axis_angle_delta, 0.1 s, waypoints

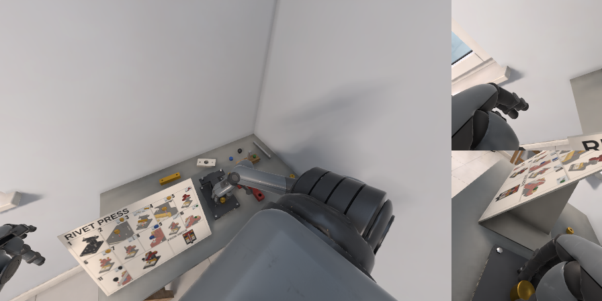R 359 -284 829, -3 -1 -100, 49 87 -2, 20, tips 17 29 123, 25 65 125, 6 65 125, -14 60 121. L 557 267 1057, 1 -1 -100, -98 -18 0, 96, tips 17 13 122, 29 -106 123, 6 -107 125, -18 -107 121. Base. Head -44 47. Camera 107 -56 1548, 49 -48 -73, -70 -71 0

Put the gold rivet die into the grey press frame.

right position: -0.1 0.2 0.0; gripper: 0.5; thumb: 0.3 1.8 -0.6; index: -0.1 -1.2 -0.4; middle: 0.0 -0.6 -0.2; ring: 0.0 0.0 0.0
left position: 0.0 0.0 0.0; thumb: 0.0 0.0 0.0; middle: 0.0 0.0 0.0; ring: 0.0 0.0 0.0
base: 0.0 0.0 0.0
